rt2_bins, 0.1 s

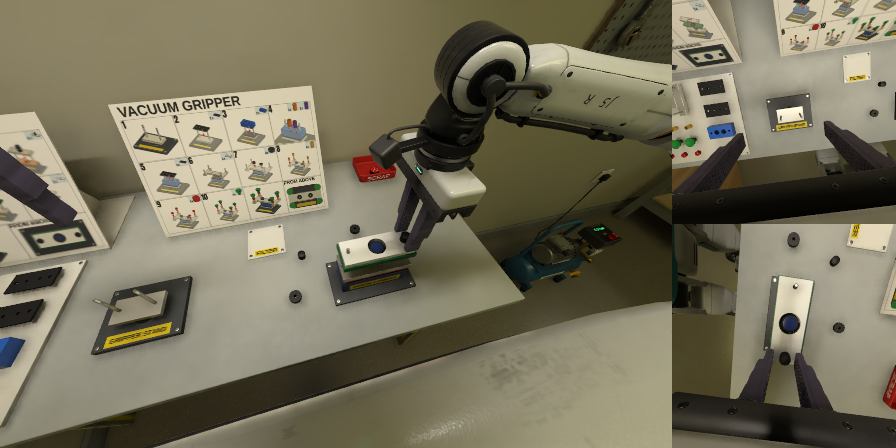R 345 -203 957, 0 0 -100, 100 -1 0, 34. L 400 331 1084, 0 0 -100, 0 -100 0, 128. Base. Head -14 51. Camera 143 -19 1287, 61 -15 -78, -24 -97 0

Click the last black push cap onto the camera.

0 128 128 128 128 128 128 188 128 128 128 128 128 128 0 128 128 128 128 128
